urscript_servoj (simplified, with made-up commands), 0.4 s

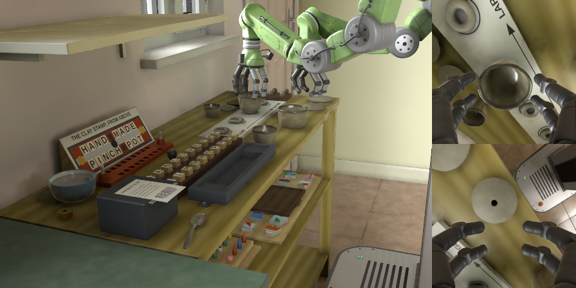R joints -17 -52 82 81 123 143 -5, 351 -117 61, 0 0 -100, -82 57 0, 48, tips 19 -32 131, 18 32 131, -18 32 131, -18 -32 131. L joints -25 14 38 64 110 155 103, 528 1 83, 3 5 -100, -82 57 0, 86, tips 19 51 146, 18 -50 147, -18 -51 147, -18 51 147. Torso joints 685. Base. Camera -65 1593 453, 40 -86 -31, -91 -41 -3
right: servoj([-0.2936, -0.9041, 1.4229, 1.4134, 2.1542, 2.5028, -0.0898])
right: rq_move(157)
right: set_thumb([0.019, -0.032, 0.131])
right: set_index([0.018, 0.032, 0.131])
right: set_middle([-0.018, 0.032, 0.131])
right: set_ring([-0.018, -0.032, 0.131])
left: servoj([-0.4434, 0.2392, 0.6698, 1.1171, 1.9258, 2.7026, 1.7953])
left: rq_move(82)
left: set_thumb([0.019, 0.051, 0.146])
left: set_index([0.018, -0.050, 0.147])
left: set_middle([-0.018, -0.051, 0.147])
left: set_ring([-0.018, 0.051, 0.147])
set_torso([0.685])
set_base([0.000, 0.000, 0.0000])

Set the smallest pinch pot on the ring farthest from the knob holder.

right: set_index([0.018, 0.033, 0.131])
right: set_ring([-0.018, -0.032, 0.130])
left: servoj([-0.4432, 0.2129, 0.8238, 1.0237, 1.8203, 2.8182, 1.6884])
left: rq_move(81)
left: set_thumb([0.018, 0.051, 0.146])
left: set_index([0.018, -0.051, 0.147])
left: set_middle([-0.018, -0.052, 0.146])
left: set_ring([-0.018, 0.052, 0.147])
set_base([0.000, 0.000, 0.0001])
